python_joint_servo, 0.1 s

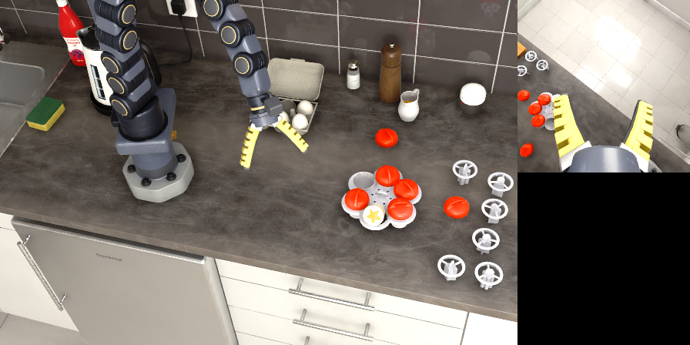R joints 34 2 -13 29 -1 10 -130, 312 -267 342, 18 -57 -80, -96 -27 -2, 75. Camera 395 -1109 1278, -9 65 -75, 99 1 -11
arm.servo_j([0.591, 0.029, -0.228, 0.509, -0.011, 0.180, -2.269])
arm.gripper.move(0.075)

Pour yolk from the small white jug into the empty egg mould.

arm.servo_j([0.580, 0.031, -0.237, 0.508, 0.016, 0.182, -2.228])
arm.gripper.move(0.074)
